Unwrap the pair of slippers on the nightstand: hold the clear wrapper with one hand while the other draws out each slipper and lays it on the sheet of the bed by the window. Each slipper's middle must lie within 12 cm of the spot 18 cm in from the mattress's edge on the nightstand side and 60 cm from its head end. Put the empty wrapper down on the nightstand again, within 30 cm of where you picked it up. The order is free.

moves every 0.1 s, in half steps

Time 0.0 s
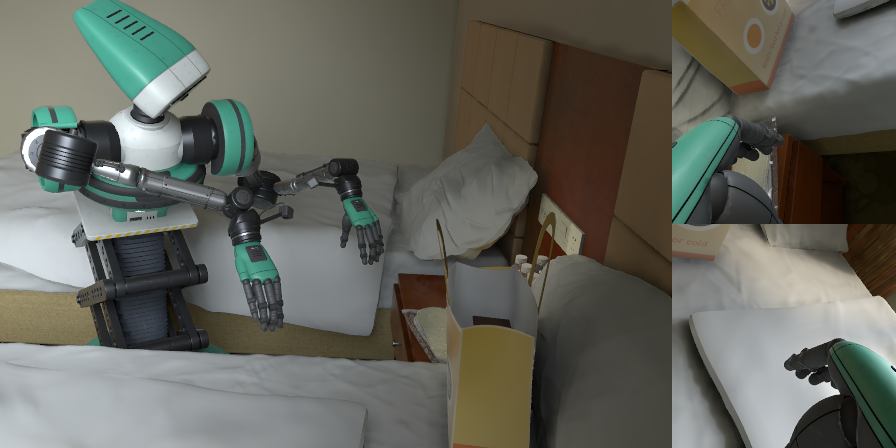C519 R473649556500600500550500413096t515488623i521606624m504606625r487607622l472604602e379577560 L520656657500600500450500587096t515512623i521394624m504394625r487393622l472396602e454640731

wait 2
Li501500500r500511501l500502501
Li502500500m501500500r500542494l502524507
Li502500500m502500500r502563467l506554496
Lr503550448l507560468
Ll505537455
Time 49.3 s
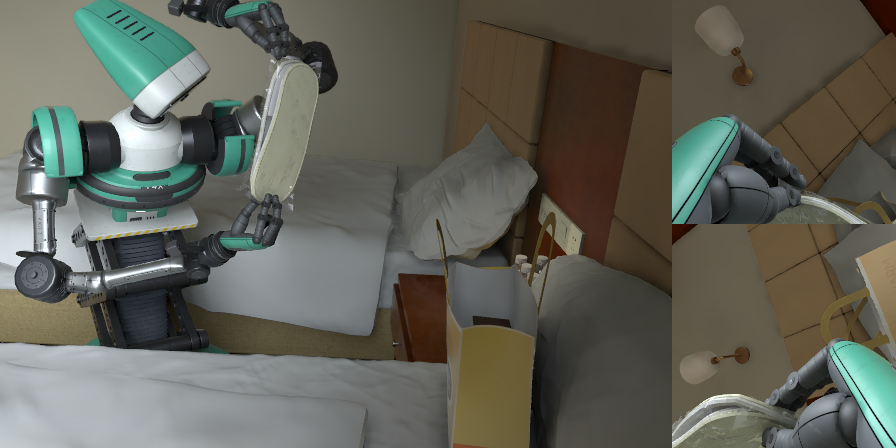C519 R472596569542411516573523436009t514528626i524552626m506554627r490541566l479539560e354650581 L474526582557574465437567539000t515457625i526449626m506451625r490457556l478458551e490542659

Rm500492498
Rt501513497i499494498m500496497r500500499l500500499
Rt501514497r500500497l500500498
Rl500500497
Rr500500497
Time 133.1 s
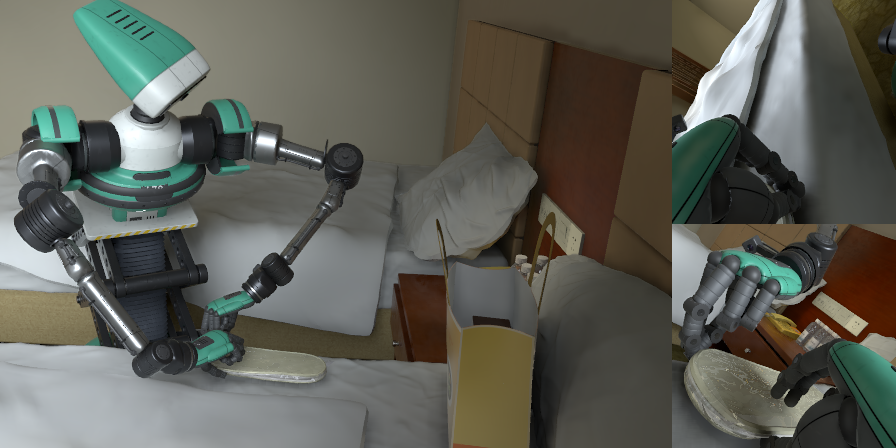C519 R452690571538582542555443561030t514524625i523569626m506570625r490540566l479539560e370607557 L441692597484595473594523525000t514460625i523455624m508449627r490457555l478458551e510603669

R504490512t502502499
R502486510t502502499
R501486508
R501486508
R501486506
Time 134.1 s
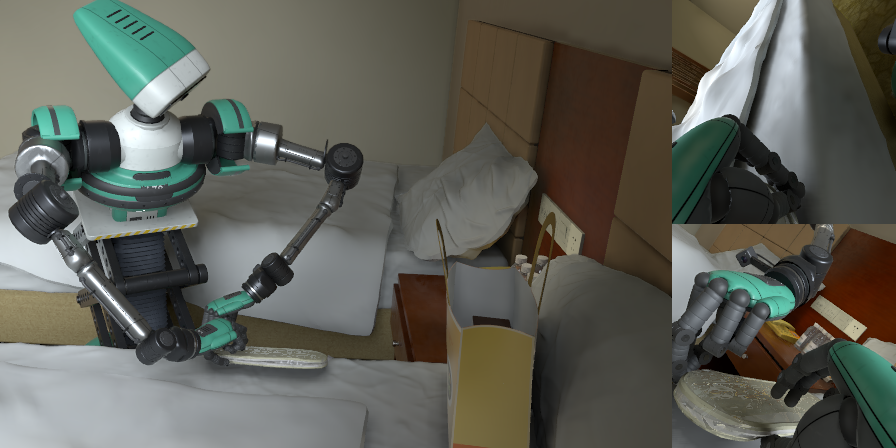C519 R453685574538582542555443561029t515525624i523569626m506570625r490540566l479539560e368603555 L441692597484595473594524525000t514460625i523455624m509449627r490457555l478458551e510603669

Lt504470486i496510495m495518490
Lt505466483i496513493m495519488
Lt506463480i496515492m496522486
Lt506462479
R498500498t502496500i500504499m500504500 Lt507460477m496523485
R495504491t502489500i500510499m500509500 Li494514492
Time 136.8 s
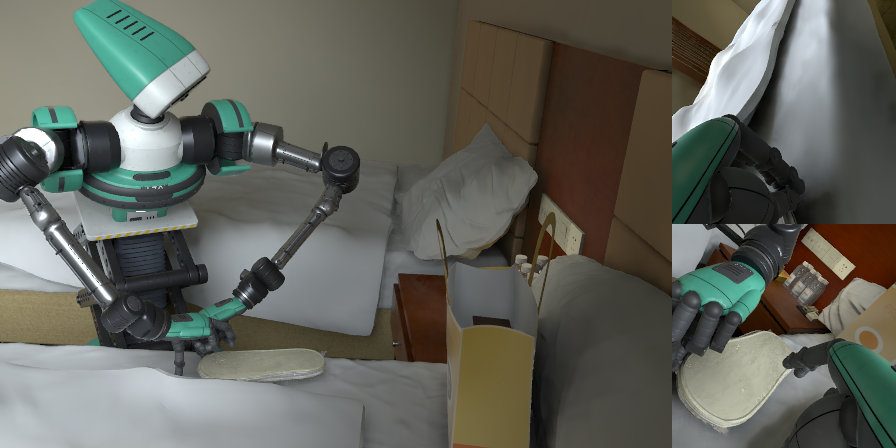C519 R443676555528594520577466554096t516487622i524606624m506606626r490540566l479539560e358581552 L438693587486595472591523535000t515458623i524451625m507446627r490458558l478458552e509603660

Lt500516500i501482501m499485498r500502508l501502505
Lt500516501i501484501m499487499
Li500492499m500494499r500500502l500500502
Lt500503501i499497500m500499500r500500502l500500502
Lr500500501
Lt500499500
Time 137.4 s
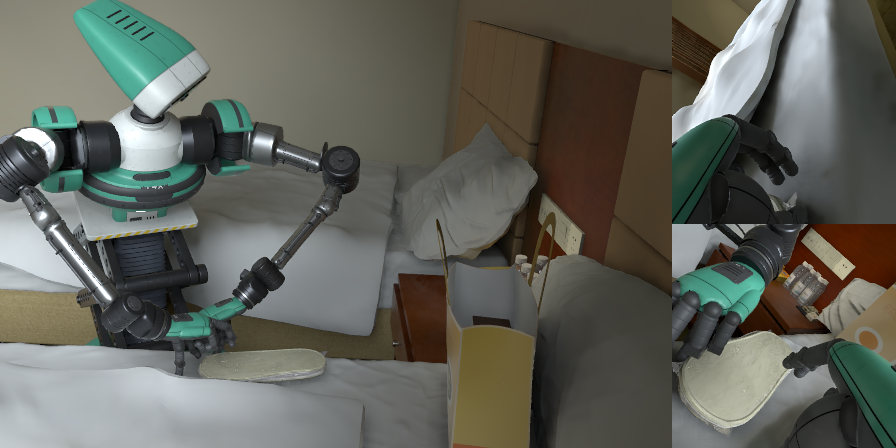C519 R443676555528594520577466554096t515488622i524606624m506606626r490540566l479539560e358581552 L438693587486595472591523535026t515474625i524433625m506433625r490460566l478460557e509603660

Rt499499499 Ll500500501
Rt499498499 L501494506
Rt499496498 L504484515
L512472524l501501501
Rt499498499 L521466533498498502500
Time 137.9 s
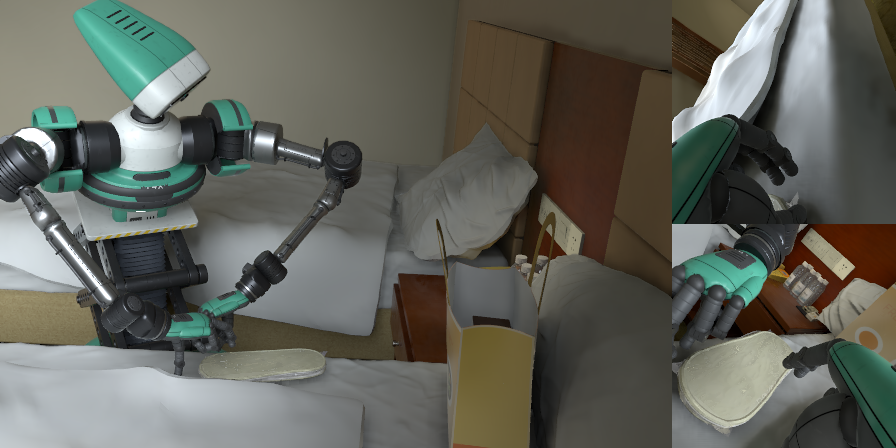C519 R443676555528594520577465554096t515485621i524606624m506606626r490540566l479539560e358581552 L439689591486595471591524535025t515473624i524433626m506433625r490460566l479461559e510600664

L535466531497496505500
L555470528493492507500
R507500505498504502500t500499499 L574474521491490509500
R519504515497510507500 L592478516488486512500
R532506525496518511500 L599480513486486514500
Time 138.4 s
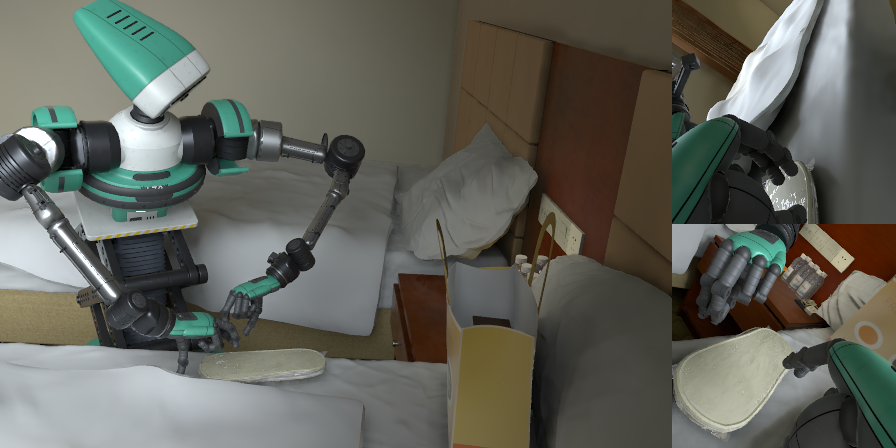C519 R445676557526595517580469551096t515485620i524606624m506606626r490540566l479539560e359580552 L457682597482591462585534541025t515473624i524433626m506433625r490460566l479461559e511602687

R540508534494524515500 L601480513486486514500
R540506534494524515500 L591480510486486512500
R533504529496520513500 L572484509489488510500
R528504524496516511500t500502502 L558488507491490507500
R527504520496516511500t500503503 L554490506493492507500
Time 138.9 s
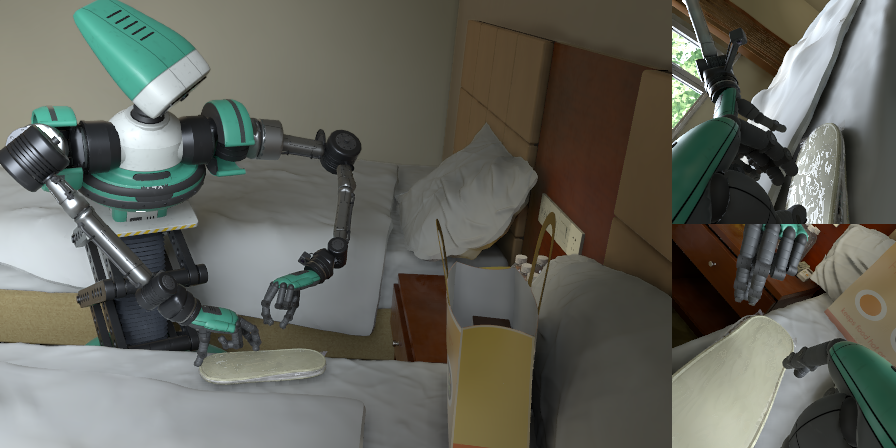C519 R453678563518598510591480537096t515485621i524606624m506606626r490540566l479539560e366577555 L476677599478585452577545545025t515473624i524433626m506433625r490460566l479461559e508601700

R528504522495516509500 L554490506493492507500
R528506522497516509500 L554490508493492507500
R526506522497516509500 L552490508491492507500
R530506524496518511500 L554488508491492507500
R537506531494522515500 L558488507491490509500
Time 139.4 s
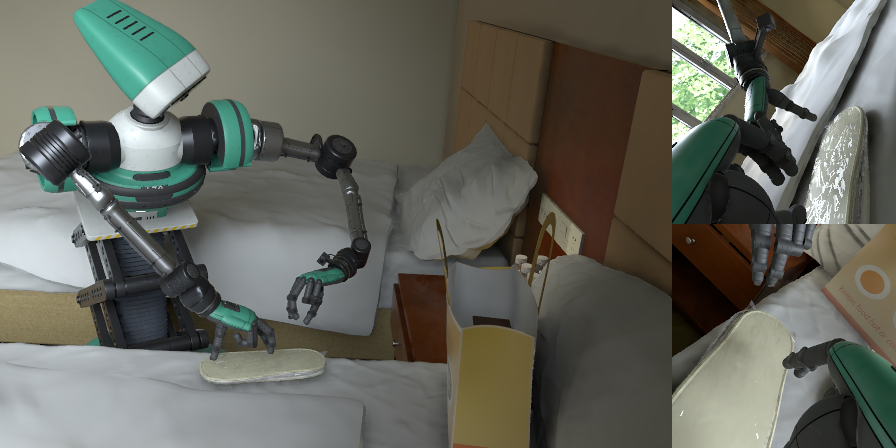C519 R461680569509600504597491521096t515487623i524606624m506606626r490540566l479539560e375574559 L491674601476579444570554547025t515473624i524433626m506433625r490460566l479461559e505606706

R541508532494524515500 L554488506493492507500
R537508529494522513500 L531494505
R528506522495516509500 L510496500498498500500
R514500510497508505500
hold
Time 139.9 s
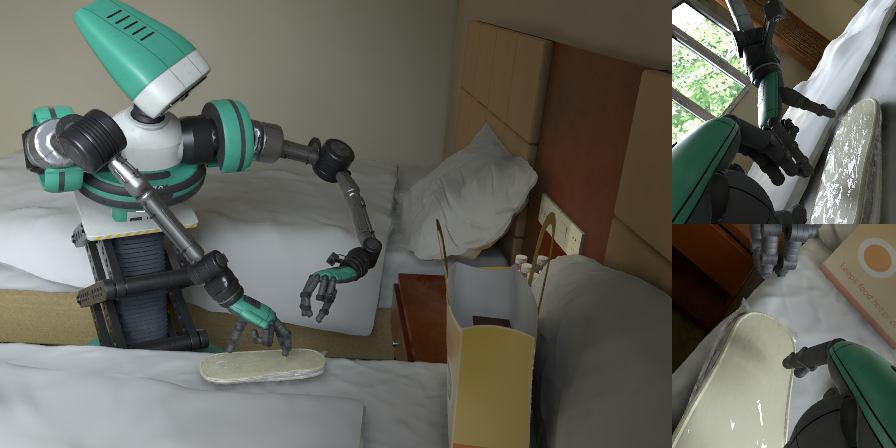C519 R468682575500600500600500507096t515487623i524606624m506606626r490540566l479539560e389570569 L497673601476577441567557547025t515473624i524433626m506433625r490460566l479461559e504609708

hold
R500500500
R503504506500498500500
R506512515500492500500
R508522523500486500500
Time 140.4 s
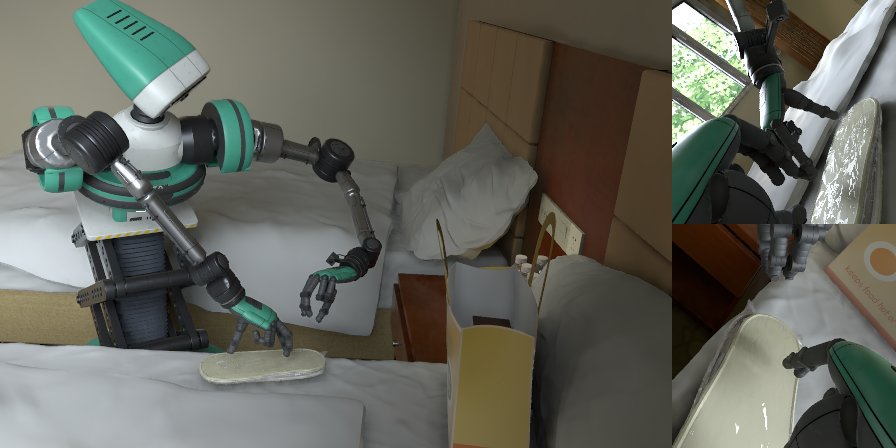C519 R468683576500600500600500510096t515487623i524606624m506606626r490540566l479539560e390571570 L497673601476577441567557547025t515473624i524433626m506433625r490460566l479461559e504609708

R508526525500486500500
R507526521500488500500
R504522512
R501520504
R500516500
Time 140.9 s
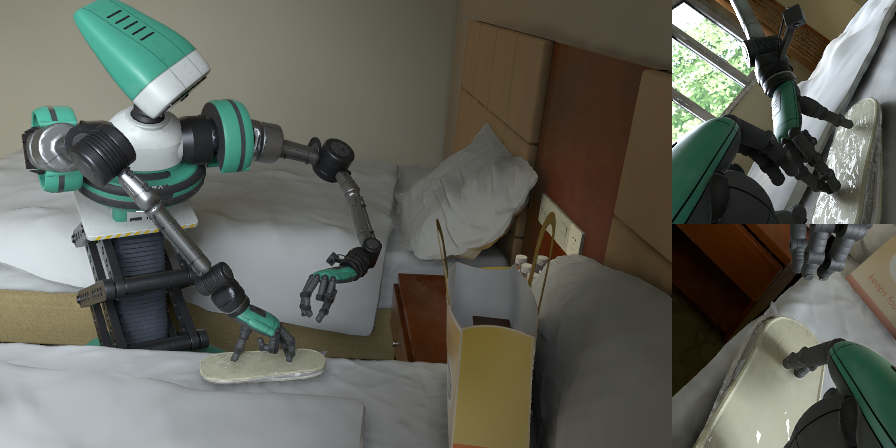C519 R470690580500600500598500518096t515487623i524606624m506606625r490540566l479539560e392577570 L497673601476577441567557547025t515473624i524433626m506433625r490460566l479461559e504609708

R500512500
R500508500
Rt500501500
hold
hold
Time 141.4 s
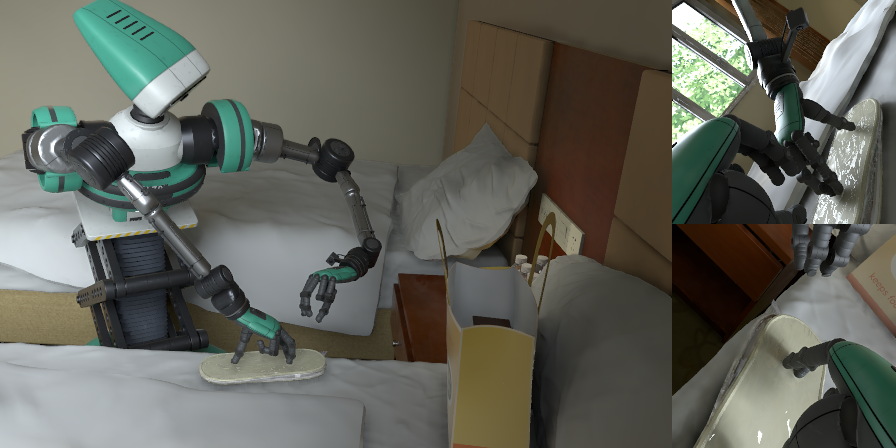C519 R470691580500600500598500518096t515487622i524606624m506606625r490540566l479539560e392579570 L497673601476577441567557547025t515473624i524433626m506433625r490460566l479461559e504609708

Rt500507502i500496501m500496500
Rt500512502i500490501m500490500
Rt500515502i500486501m500488500
Ri500488500m500487500
Ri500495500m500494500
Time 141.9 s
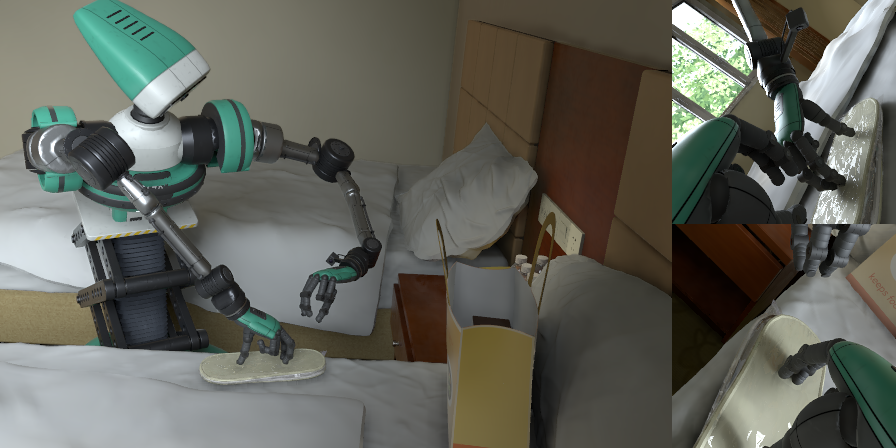C519 R470691580500600500598500518079t515499626i524592625m507595625r490540566l479539560e392579570 L497673601476577441567557547025t515473624i524433626m506433625r490460566l479461559e504609708

Ri500496500m500494500
Rm500498500
Rt501510501i500489500m500490500r500500498l500500498
Rt501523501i499484500m500484499r500500497l501500497
Rt501528499i499482499m499482498r500500497
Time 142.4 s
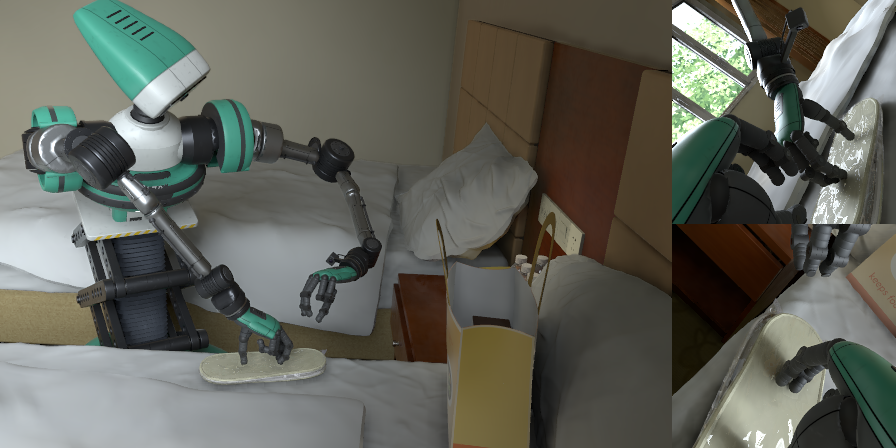C519 R470691580500600500598500518055t515511626i523580625m506582624r490540564l479539557e392579570 L497673601476577441567557547025t515473624i524433626m506433625r490460566l479461559e504609708

Rt501521498i499487499r500500497l501501497
Rt501511498i500489499m500491500r500500497
Rt500504498i500491499m500492500r500500497l500500498
Rt500499499i500493500m500494501r500500497l500500498
Rt500498500m500496501l500500498
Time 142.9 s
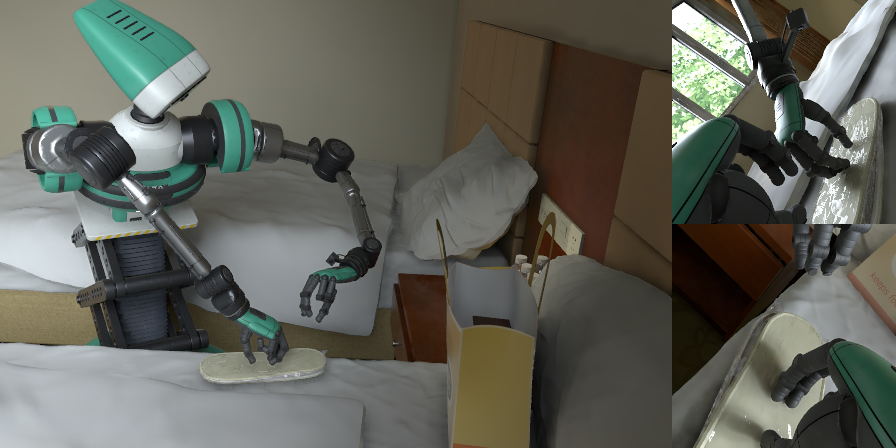C519 R470691580500600500598500518026t516525623i523565624m506568624r490540559l479540554e393579570 L497673601476577441567557547025t515473624i524433626m506433625r490460566l479461559e504609708

Rt500497501r500501498l500501498
Ri501498501l500501500
Rr500501501l500500501
Rm500498500r500500503l500500502
Ri500498500l500499503
Rr500500503
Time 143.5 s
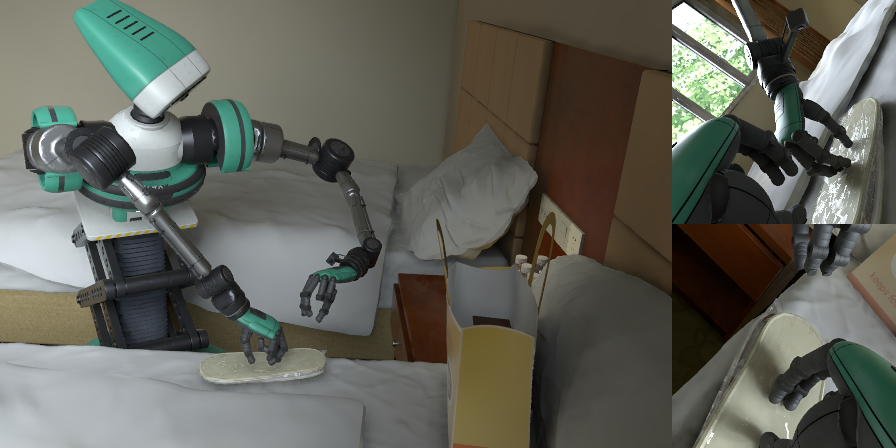C519 R470691580500600500598500518025t516524624i524563625m506565624r490541561l478540555e393579570 L497673601476577441567557547025t515473624i524433626m506433625r490460566l479461559e504609708

Rl501499502
Rm500499501r500500502
Rl500500501
Ri500499500r500500501l500500501
R498498500t499500501r500500501l500500501 L506502499e494514503
R498488500i500499500 L522506497e491528497
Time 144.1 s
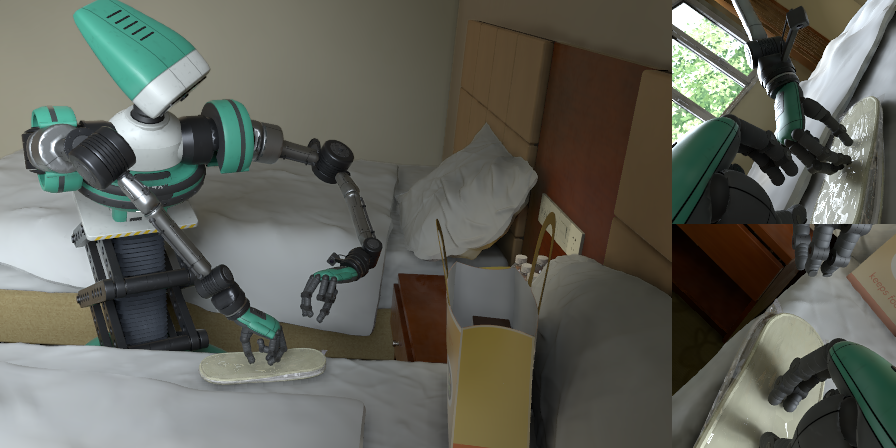C519 R470690580500600500598500518024t515524624i524561625m506564625r491541564l479539558e392579570 L498673601476577441567557547025t515473624i524433626m506433625r490460566l479461559e503610708

R500480500i500499500m500499500 L538510494e490540489
R506478501t500501500i500498500m500498500 L553510490e489550480
R509484503t500504500i500503500m500502500r499500502l500500502 L551512490e488548478
Rt500498500i500511500m500508500 L529506493
Rt500491500i500515500m500514500
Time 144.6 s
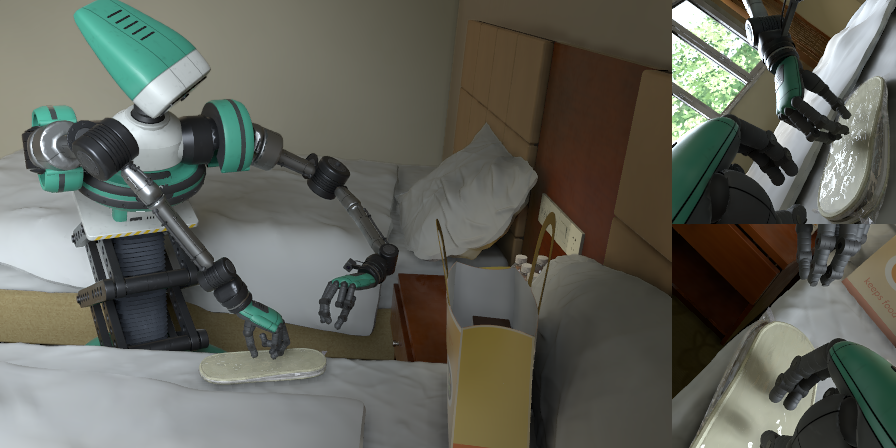C519 R471687580500600500598500518029t515524625i524567626m506569625r490541566l478539560e393575572 L508676599476577441567558547025t515473624i524433626m506433625r490460566l479461559e501621704

Rt500485500i500518500m500517500 L500500500
Rt500483500i500518500m500517500r500499500
Rt500487500i500514500m500512500
hold
hold
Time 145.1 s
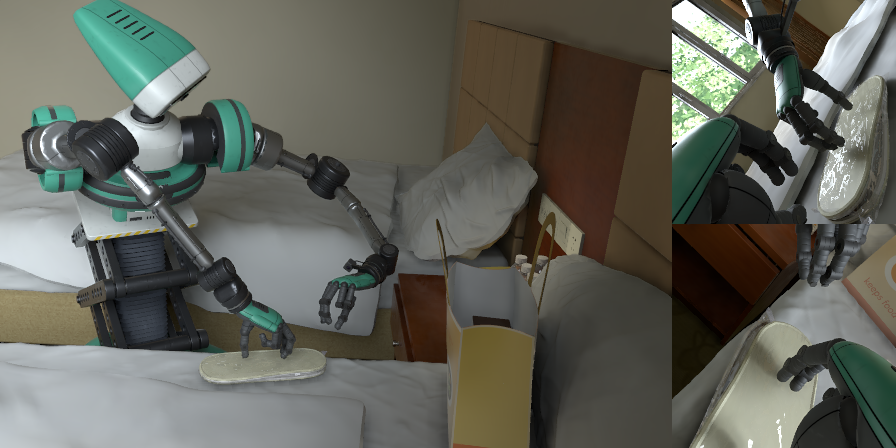C519 R471687580500600500598500518069t515505625i524589626m506589626r490540566l478539560e393575572 L508676599476577441567557547025t515473624i524433626m506433625r490460566l479461559e501621703

R509498503t500497500i500503500m500504500 L524504496e494520487
R519498505t500492500i500508500m500509500e509508507 L547512491e489542467
R525500506t500487499i500510500m500514500e511512508 L554520483498498498500e487550455
R527500506500500498500t500487498i500512499m500514500 L549524478498496498500
R528496508i500509498 L540526473495494497500
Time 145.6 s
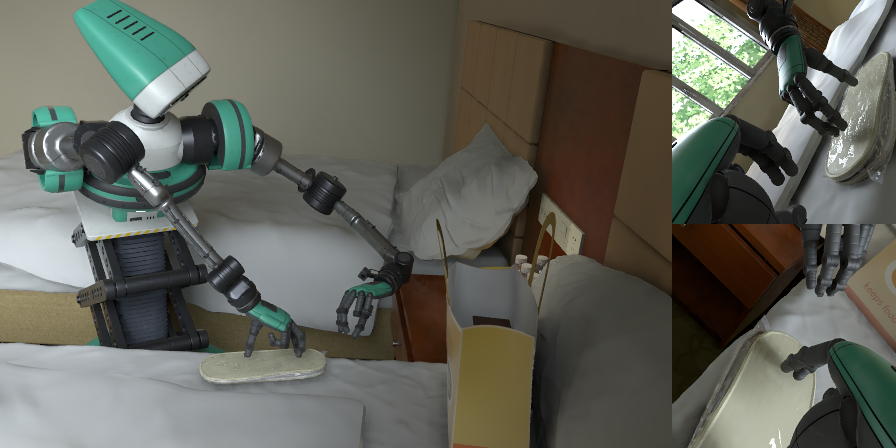C519 R476687582500600500598500518096t515490624i524603625m506605626r490540566l478539560e396577574 L519680595477576439567558547025t515473624i524433626m506433625r490460566l479461559e499629695

R523496506502500498500t500496499 L532532471493494495500
R517498503 L528534469491494493500
L526534470493494493500
L515522479495494495500
Ri500504499 L505508491
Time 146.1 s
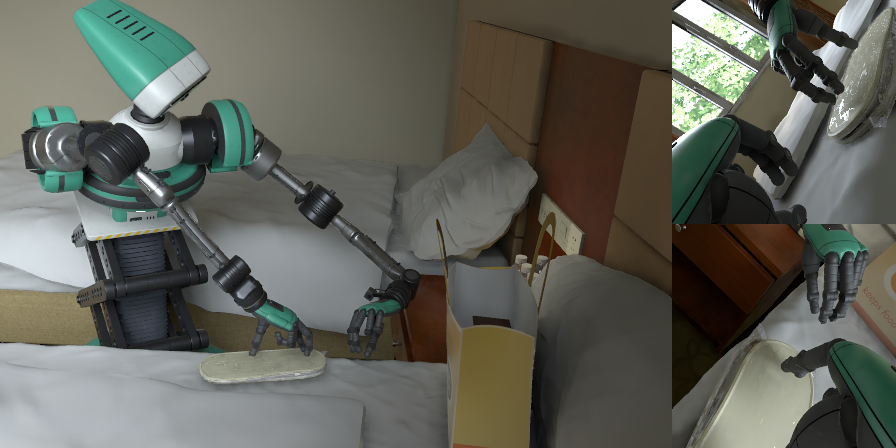C519 R479686582501600500598499518096t515488623i524602625m506606626r490540566l478539560e398578575 L525687589484573434567558547025t515473624i524433626m506433625r490460566l479461560e497635683

hold
hold
R498496500501510494500
R498494500500518488500
R498496502500522486500e471516468
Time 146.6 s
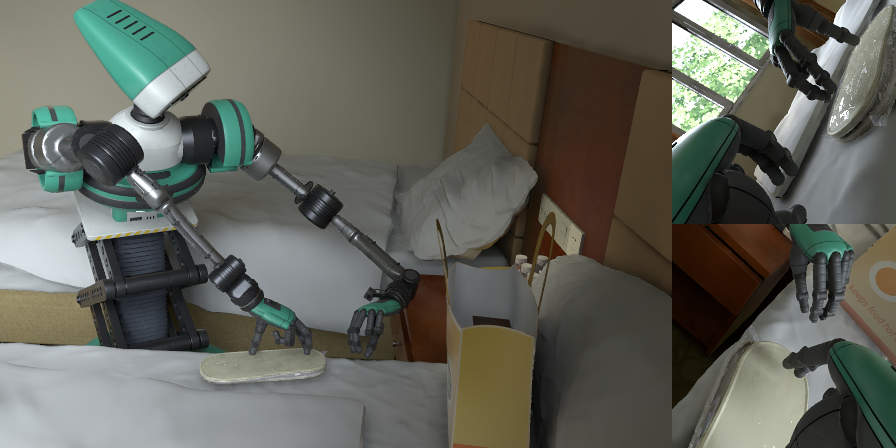C519 R479685582507600500599493510096t515488623i524606624m506607626r490540566l478539560e395578573 L525687589484573434567557547025t515473624i524433626m506433625r490460566l479461560e497635683

R503498504500520488500
R511504504502512498500
R519508507501504506500 L500500500
R524512508500498510500
R524510508499496508500
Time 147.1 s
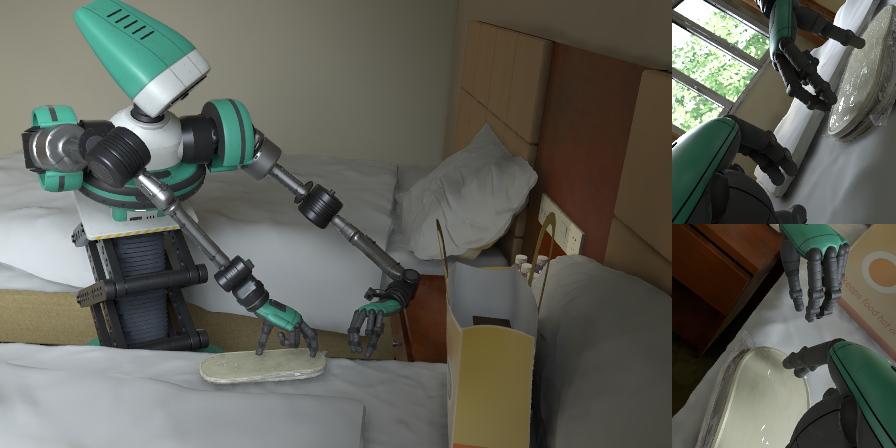C519 R483688584505600500600495503096t515488623i524606624m506607626r490540566l478539560e398580576 L525687589484573434567557547025t515473624i524433626m506433625r490460566l479461559e497635683

R515512506e522510523
R507516503e507518503
R500518502500500502500e499522494
R500516500e499518496
Re500510498
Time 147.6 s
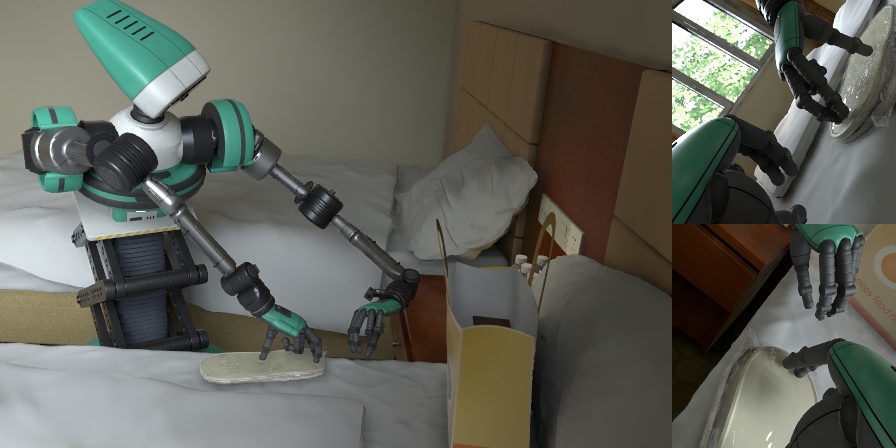C519 R485691584503600501600496504096t515488623i524606624m506607626r490540566l478539560e401583578 L525687589484573434567557547025t515473624i524433626m506433625r490460566l479461560e497635683

hold
Rt501500500
Rm500500499
Rt501503501i500495501m500497500
Rt500505501i500493501m500495500
Rm500494500
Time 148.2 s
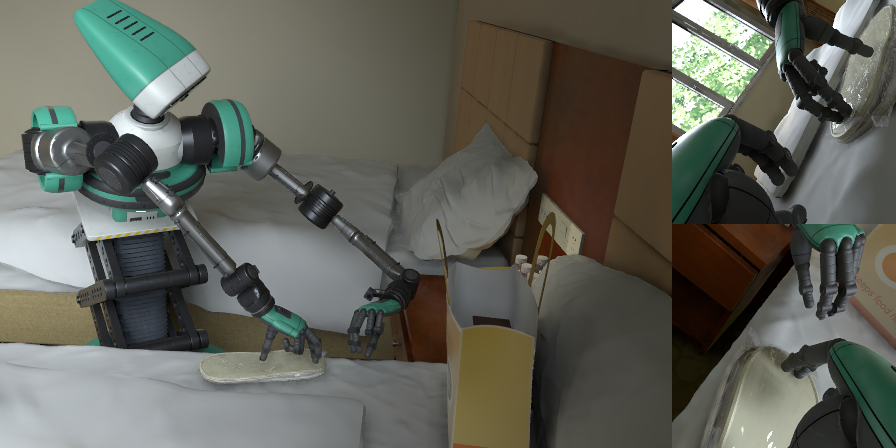C519 R485691584504600500600496504096t515489623i524601625m506604625r490540566l478539560e401584578 L525687589484573434567557547025t515473624i524433626m506433625r490460566l479461560e497635683

Rt500506501m500494500
Rt500514503i500494501m500495501r500500499l501500499
Rt501523503i500489502m500491501r500500497l501500497
Rt501519503
Rt500509501i500495501m500496501r500500497l501500497
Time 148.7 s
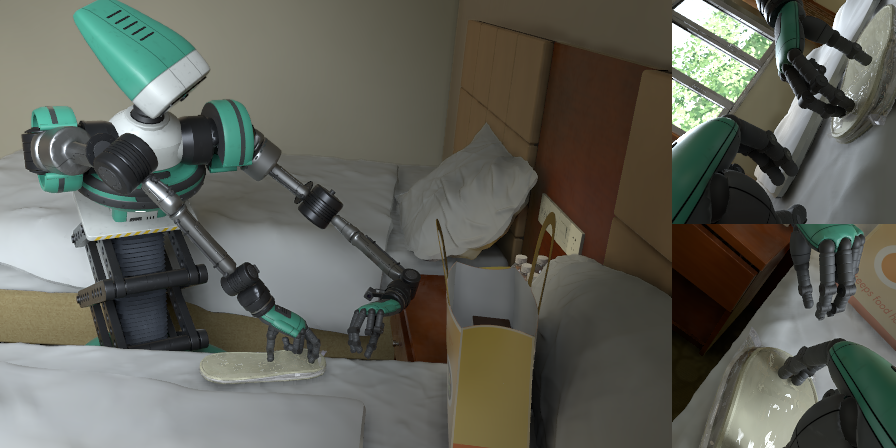C519 R485691584504600500600496504073t515505626i524592627m506595626r490540563l479539557e401583578 L525687589484573434567557547025t515473624i524433626m506433625r490460566l479461559e497635683

Rt500501500i500499500m500499500r500500497l501500497
Rt500498499i500500499m500502500
Rt500497499i500501499r500501497l500501498
Rt500497499r500501499
Ri500499500r500502500l500501500
Ri500499500r500501502l500500501
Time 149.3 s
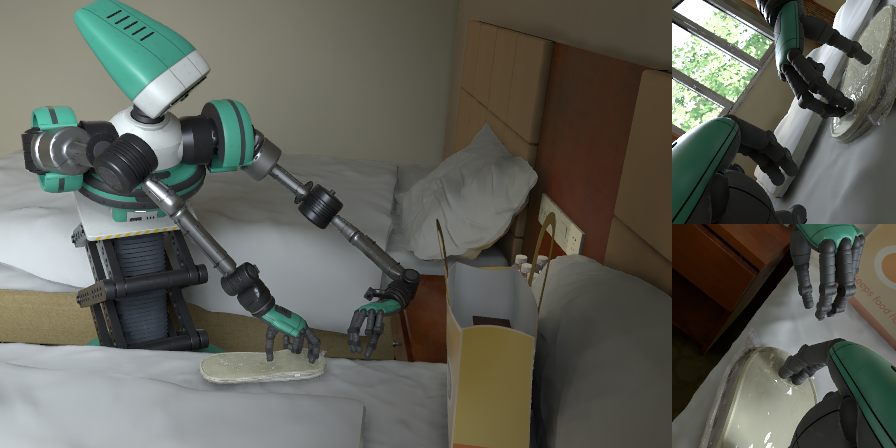C519 R485691584504600500600496504076t515503625i524593626m506596626r490541560l479540554e401583578 L525687589484573434567557547025t515473624i524433626m506433625r490460566l479461559e497635683

Rl500499502
Rr500500502l500499502
Rr500499502l501500502
hold
Rr500500502l500500501
Rt500498500
Rl500500501
Rt500500499i500499500m500499500
Rt500509500i500494501m500495500r500500499l501500500
Rt501520499i499489500m500489499r500500497l500500498
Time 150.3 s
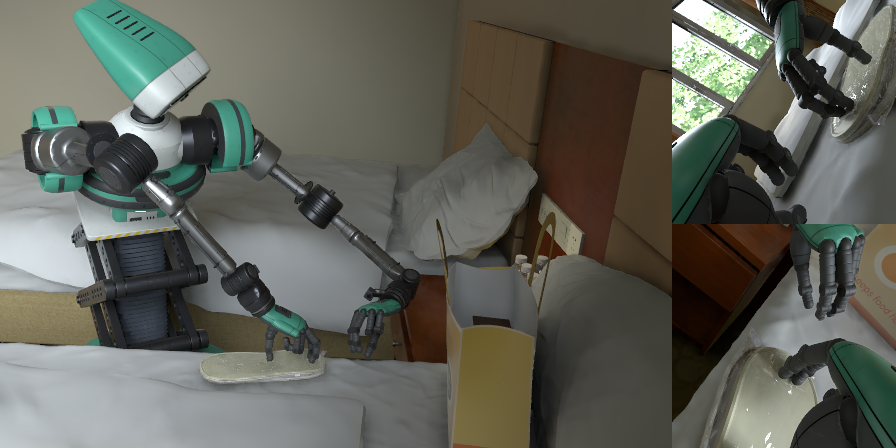C519 R485691584504600500600496504075t515504625i524592626m506596626r490541564l479540558e401583578 L525687589484573434567557547025t515473624i524433626m506433625r490460566l479461559e497635683

Rt501529498i499484500m500484499
Rt501527496i499485499m500485498r500500497l501500498
Rt502524494i500483498m500485498r500500497l501501498
R500506502t501516496m500489499l501501498
Rt501508499r500501497l500500498
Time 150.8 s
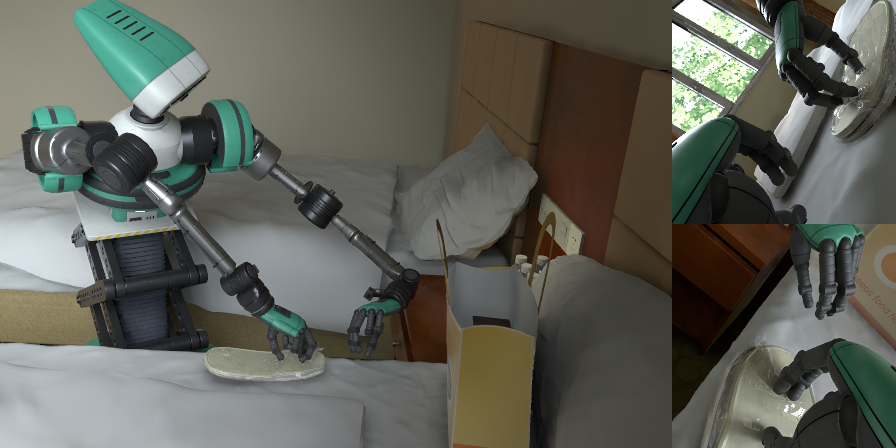C519 R485691584504600500600496504028t516530622i523572625m506575624r490541560l479540554e401583578 L525687589484573434567557547025t515473624i524433626m506433625r490460566l479461559e497635683

Rt500502501i500495500l500500498
Rt500500501m500498501r500501498l500500498
Rt500499501l500501499
Rr499501500
Rr499500502l500500502
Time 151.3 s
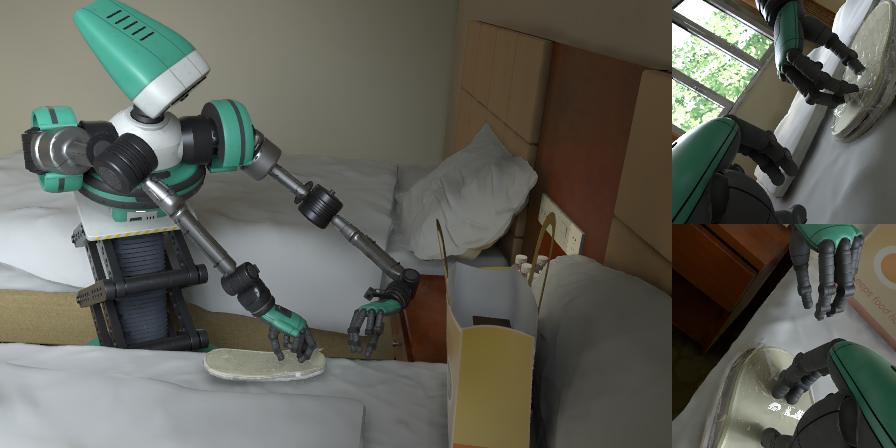C519 R485691584504600500600496504028t516527624i523569625m506572625r490542557l478541552e401583578 L525687589484573434567557547025t515473624i524433626m506433625r490460566l479461559e497635683

Rt499500500r500499503
Rr500499503l501499503
Rt500499500i501499500r500499503l501499503
Rr500500503
hold
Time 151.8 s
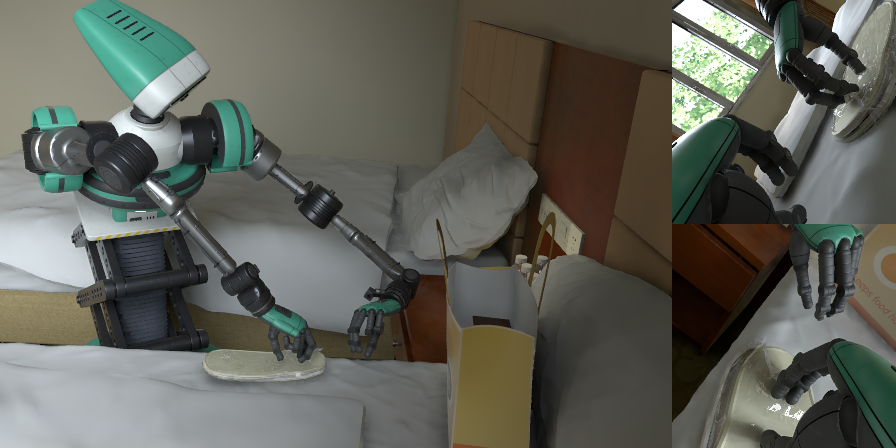C519 R485691584504600500600496504029t516526624i523569625m506572625r490541561l479540556e401583578 L525687589484573434567557547025t515473624i524433626m506433625r490460566l479461559e497635683

Rr500500502l500500501
Rt500503500i500498500m500498500l500500501
Rt501515496i499492498m500493498r500499500
Rt502528490i498486496m499486495r500500498l500500498
Rt504536484i498482494m499483493r500500497
R500504500t504531486i498485495m499487495r500500497l501501498
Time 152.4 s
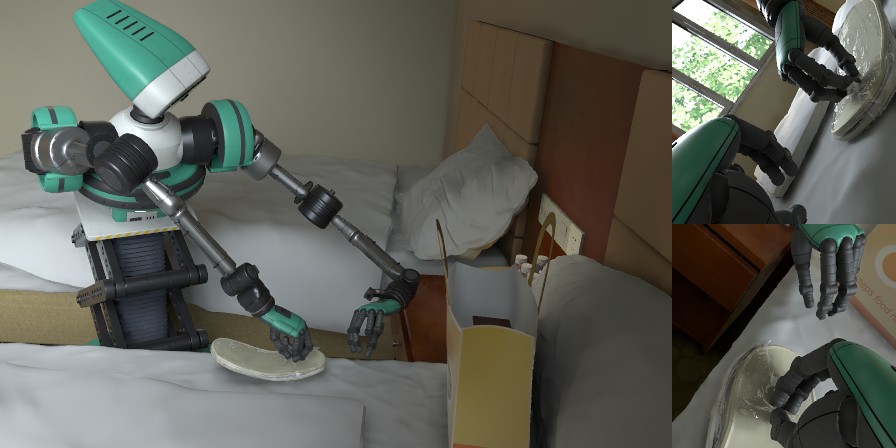C519 R485691584503600500600496504000t517545618i523559622m506560621r490541561l478540555e401584578 L525687589484573434567557547025t515473624i524433626m506433625r490460566l479461559e497635683

Rt502519491i499488497m500491498r500500497l501501498
Rt502519491i498487496m500491498l501501498
Rt502521489i498485495m500490496r500501497l500500498
R498502502t503523488i498484494m499488495l500500498
Ri498483494
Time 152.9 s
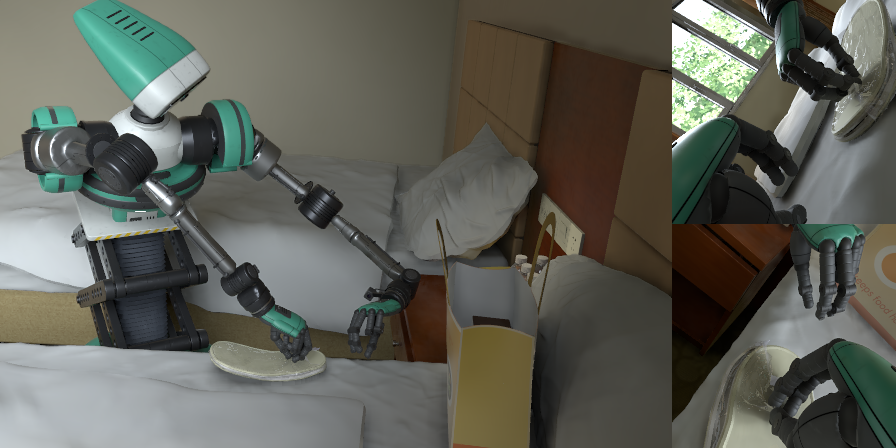C519 R485691584504600500600496504000t517545620i523558624m505558622r490541557l479541552e401583578 L525687589484573434567557547025t515473624i524433626m506433625r490460566l479461560e497635683

Rt503524488m500487495r500501498l500501498
R500502502t502525487i497482493
Rt502526486i496481492m500488494r499501499
Rt502527485m499487493r499501500
R498502502i496480492
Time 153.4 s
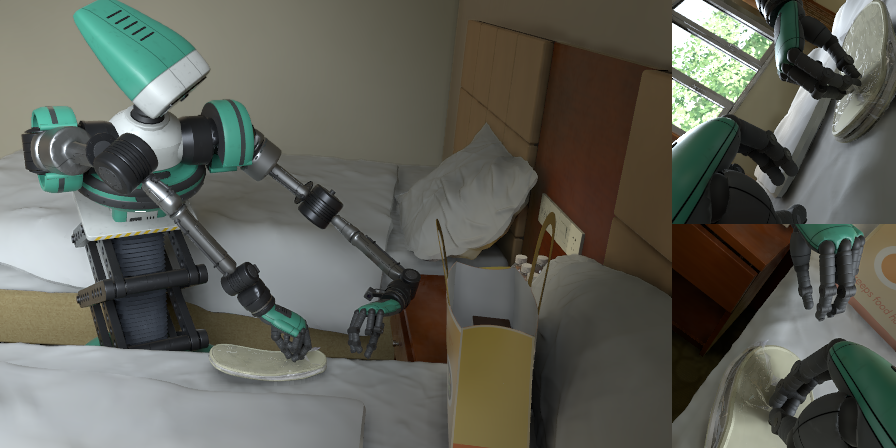C519 R485691585504600501600496504000t517545621i521559625m507557623r490543556l478542551e401583578 L525687589484573434567557547025t515473624i524433626m506433625r490460566l479461559e497635683

hold
hold
Rt502528485i497479491m497486494
hold
Rm498486493
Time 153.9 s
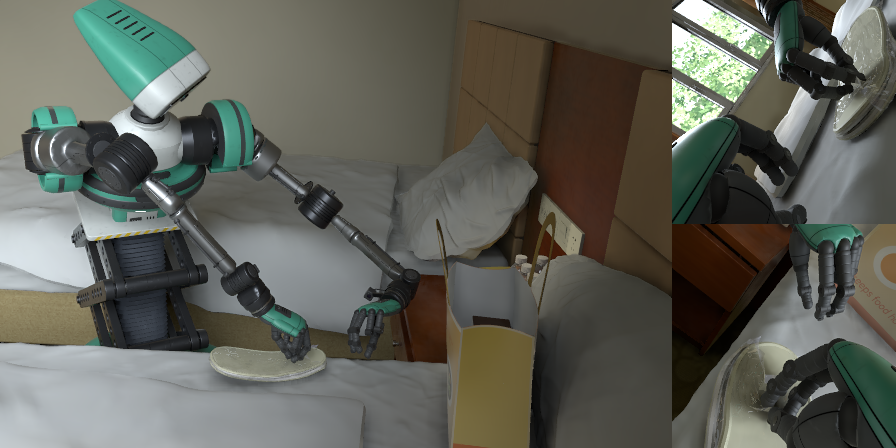C519 R485691584504600500600496504000t518545621i530555625m505556624r490543556l478542551e401583578 L525687589484573434567557547025t515473624i524433626m506433625r490460566l479461559e497635683

Rt502529484i490483493m500485492
hold
Ri492483492
Ri496481491
Ri496480491 L500500500
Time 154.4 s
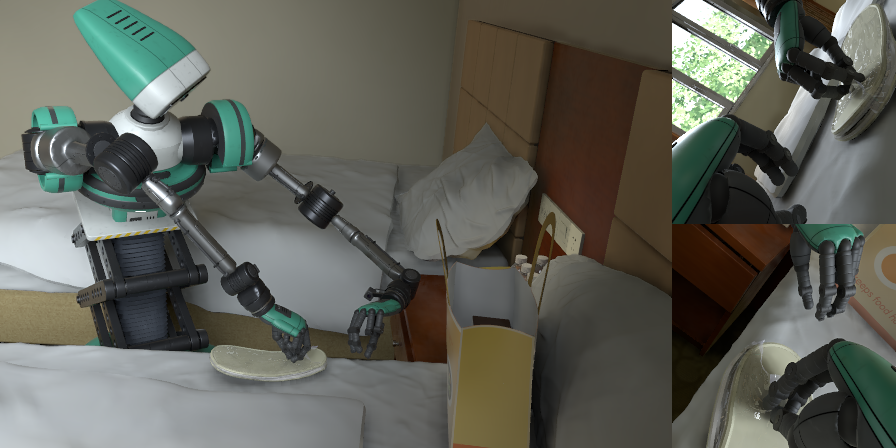C519 R485691585504600501600496504000t516547621i528552624m505556624r490543556l478542551e401583578 L525687589484573434567557547025t515473624i524433626m506433625r490460566l479461559e497635683

Rt504528484i493483492m500485492
Rm500484492
Ri495483492
R500498498i497481491
R500494498m504486492
